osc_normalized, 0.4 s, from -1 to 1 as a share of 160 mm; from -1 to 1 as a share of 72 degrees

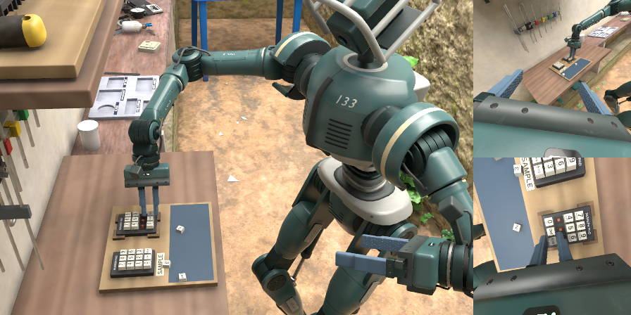R 523 -153 59, 13 32 -94, 93 -36 0, 19. L 355 388 357, 52 -80 -30, -82 -37 -44, 110. Base. Camera 766 733 900, -39 -70 -60, -88 47 3

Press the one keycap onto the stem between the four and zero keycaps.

[-0.002, 0.236, 0.094, 0.055, -0.017, 0.007, 0.52, 0.000, 0.000, 0.000, 0.000, 0.000, 0.000, -1.00, 0.000, 0.000, 0.000]
